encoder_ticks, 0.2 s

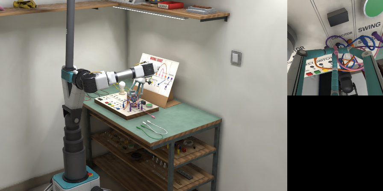R joints 105 21 -112 72 -57 93 3, 509 -36 894, -43 0 -90, -67 -67 32, 6, tips 0 -9 199, 9 8 200, -6 3 199. Torso joints 282. Base. Camera -1108 -2290 1935, 57 75 -34, 79 -61 0
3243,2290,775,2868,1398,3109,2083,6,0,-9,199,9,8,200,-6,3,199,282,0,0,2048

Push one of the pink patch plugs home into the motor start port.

3244,2300,774,2877,1396,3109,2081,0,0,3,195,-7,-4,193,7,-4,194,282,0,0,2048
